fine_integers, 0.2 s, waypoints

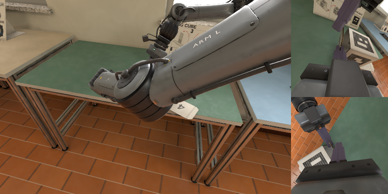R 551 66 135, 13 48 -87, 97 -26 0, 0. L 517 100 84, 5 -94 -33, -96 -14 25, 2. Base. Camera 92 550 535, 52 -55 -65, -70 -71 4
55106,6633,13539,-21938,-16839,-5891,0,51697,10014,8353,16336,-11781,8957,175,0,0,0

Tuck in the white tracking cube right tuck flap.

53798,6426,13108,-21941,-16833,-5888,40,51700,10007,8336,16348,-11812,8955,0,5,-3,-2
